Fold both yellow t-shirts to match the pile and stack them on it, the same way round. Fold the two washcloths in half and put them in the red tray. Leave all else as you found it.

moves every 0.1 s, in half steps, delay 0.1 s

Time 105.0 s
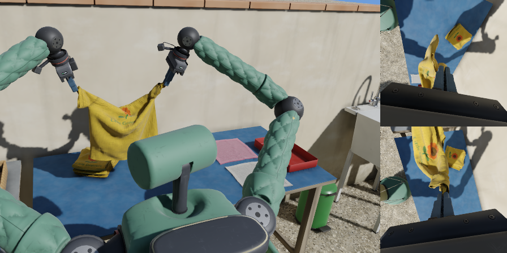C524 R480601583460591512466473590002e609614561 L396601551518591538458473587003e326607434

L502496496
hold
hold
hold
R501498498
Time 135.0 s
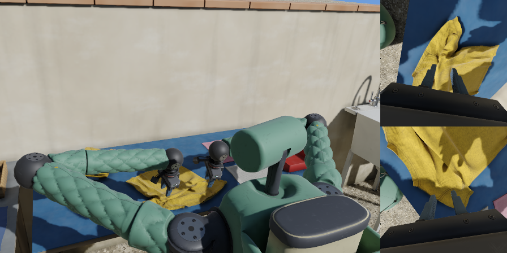C524 R533714573489595529478470593036e656647601 L484714552487595528444469577036e385644473

R475478539488520501500 L473478522494466490500
R470478548488522501500 L467476528495464488500
R466482552489522499500 L464482529495466488500
R463484557489520499500e467500507 L461484531494466490500
R459486560488520501500e462502507 L461486536494464490500
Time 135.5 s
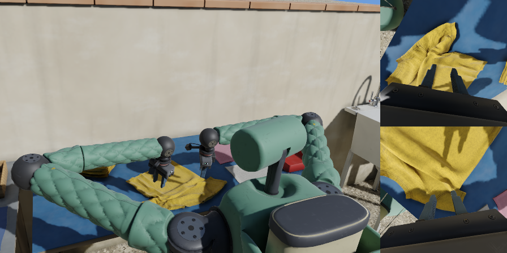C524 R525709585494598520497480598036e652646602 L476709559489598519420480557036e384643471

R461486561490522502500e464508508 L462486537494464490500
R461490561490522502500e461512509 L462488537494466490500
R462492559490522502500e461514509 L462490534494466490500
R465494554490520502500e460512508 L465494531494466490500
R466494550491520500500 L469496529496464491500
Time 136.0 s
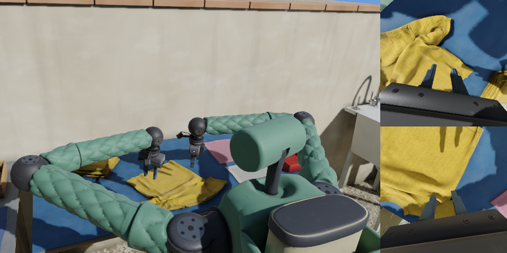C524 R515707601496599511516490598036e643646604 L465707568494599510405492530036e383644470

R468496547493520501500 L470498527497464494500
R470500543497520501500 L472498523499464497500e506502514
R472500544499520502500 L472500523499462497500e506500514
R472502544497522501500 L473502524499462497500
R472504544497520501500 L473504524498464499500
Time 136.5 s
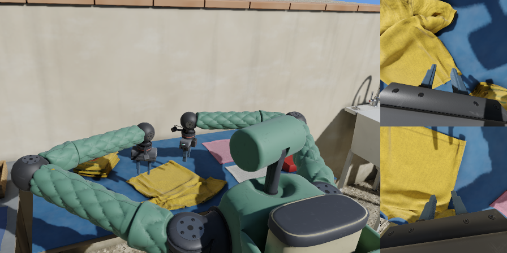C524 R506707614498600506533495594036e635647605 L457707576497600506400497497036e384644471

R469506545498520499500 L473504524498464499500
R470506543498520499500e451510503 L472506523499462497500
R470508543497522501500e453510502 L472508523499462497500
R472510544497522501500 L473510524496462498500
R473512542498520499500 L475512525496464498500
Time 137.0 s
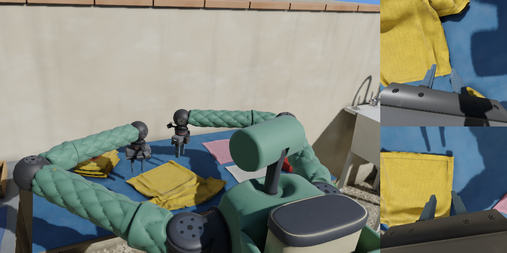C524 R498710625499600503551498586036e625649606 L449710582498600503407499464036e384646473

R473516542498520499500 L476516524498464499500e507512522
R471518541497520501500 L475516521499464497500e508508523
R474518540497520501500 L475514521499464497500
R476516537497518501500 L478516520499466497500
R481512526500514500500 L485512515500474500500
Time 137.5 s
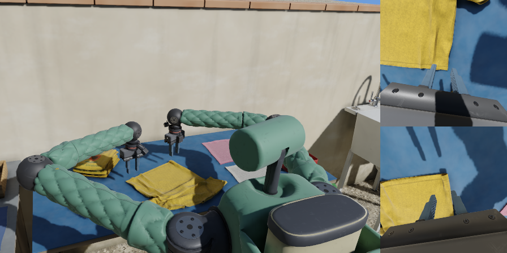C524 R490715637500600500565500576036e614652606 L442715589500600500423500436036e385647476

R489508517500508500500 L491508509500484500500
R496502507 L498500504
R502498501 L500498500500498500500
hold
hold
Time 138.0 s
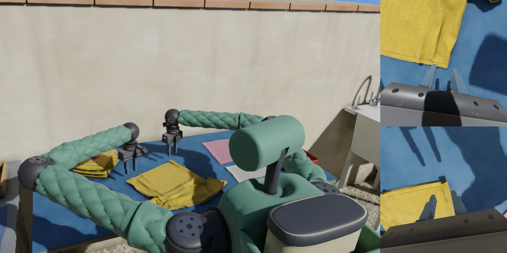C524 R487717640500600500569500572036e610654606 L440717591500600500431500428036e385649477

R501508498 L503508499
R501522498e482518500 L502522501
R504544497e484528500 L500544500
R504556497e484534500 L499556502
R504550497 L500550500
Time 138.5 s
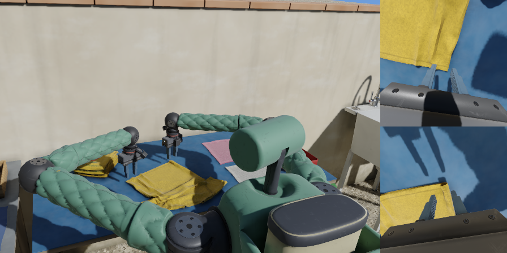C524 R488724640500600500569500572036e610656606 L439723591500600500430500428036e385651477

R502534496 L501534498
R504514497 L501514498
R504506497 L503508499
R503504499 L503504499
R501506498 L503504499
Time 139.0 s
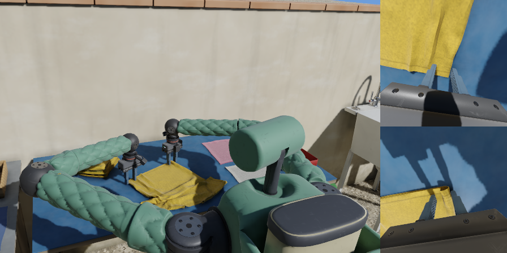C524 R488731640500600500569500572036e610660606 L439731591500600500430500428036e385655478

R501508498 L503506499e506504514
R503506499 L503504499
hold
hold
R501500498500502500497
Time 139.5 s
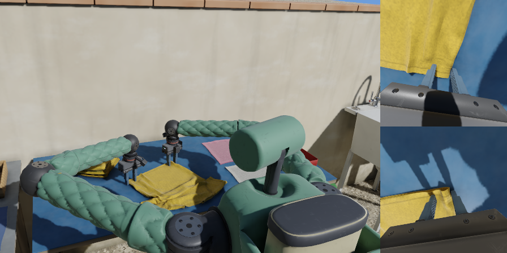C524 R488732640500600500569500572036e610661606 L439732591500600500430500428036e385655478

R501500498500502500496
R503500499500500500490
hold
R503500499500500500509
L503500499
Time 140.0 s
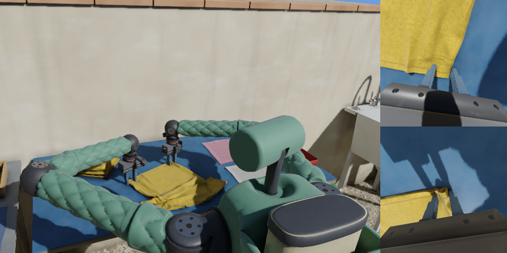C524 R487732640500600499569500572026e609661606 L439732591500600500431500428036e385655478

hold
hold
R498500492502500501490 L507500504500500500490
R491502486502500501490 L513502509500500500490
R491502486500500500490 L514502512499500502490
R494502490500500500490 L511502508499500502490
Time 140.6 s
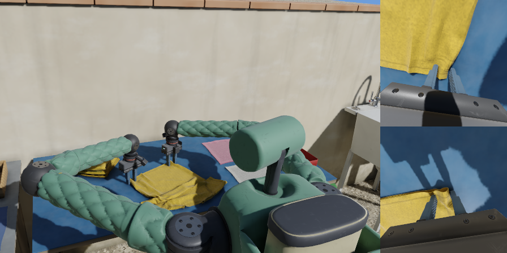C524 R486732638500600500570500572025e609662606 L440732592500600500431501428025e386655479

R497502494500500500490 L509502505500500500490
R499502497501500498492 L504502500500500500490
R501502498501500498492 L501502498499500502493
L501502498499500502492
R503502499500500500495 L503502499500500500493
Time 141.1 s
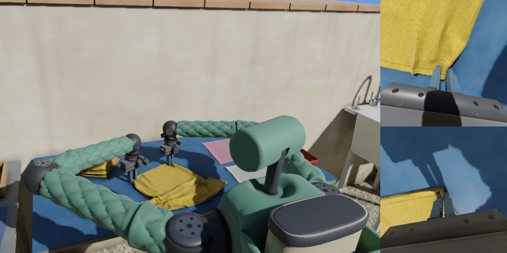C524 R485732637500600500570500572005e607662606 L441732593500600500431500428014e387655481

L502502496500500500495
hold
hold
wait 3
R505494498 L504494497
R510482498500502500500 L505482498497502501500
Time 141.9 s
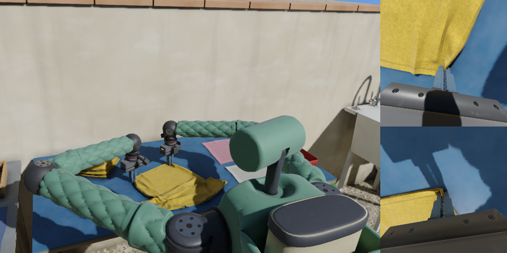C524 R485732637500600500570500572003e607662606 L441732593500600501431500428004e387655481

R514464499500504500500 L508462502499506502500
R519446499500506500500e503478499 L513444505500506500500
R522434498500506500500 L515436506500506500500e512476520
R523432499500506500500 L514436508500506500500
R525436500500506500500 L515436510500508500500
